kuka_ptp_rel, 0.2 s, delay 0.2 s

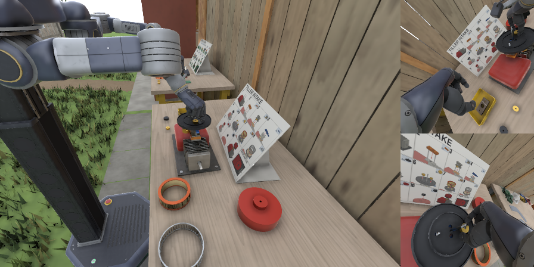R joints 5 91 -109 86 60 -90 123, 504 -24 220, 0 0 -100, 80 -60 0, 15, tips 15 26 124, 16 67 125, 7 44 63, -10 42 56, -22 41 51. L joints 84 98 -92 108 97 -49 -1, 459 312 322, 0 0 -100, -91 41 0, 22, tips 15 -21 124, 16 -72 125, 6 -43 74, -10 -40 66, -21 -40 59. Torso joints 636. Base. Camera 380 -688 606, 18 81 -56, 98 -20 1

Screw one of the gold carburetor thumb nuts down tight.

R: PTP_REL {A1 7.63, A2 2.35, A3 -2.16, A4 2.80, A5 -0.59, A6 19.34, A7 -21.15}
R: GRIP(15.5)
R: SET_thumb({thumb_x 0.2, thumb_y -1.1, thumb_z 0.1})
R: SET_middle({middle_x 0.0, middle_y 0.0, middle_z 1.9})
R: SET_ring({ring_x 0.1, ring_y -1.0, ring_z 2.1})
R: SET_little({little_x 0.7, little_y 0.1, little_z 2.0})
L: PTP_REL {A1 0.04, A2 -0.15, A3 -0.09, A4 -0.12, A5 0.01, A6 0.04, A7 -0.22}
L: GRIP(21.6)
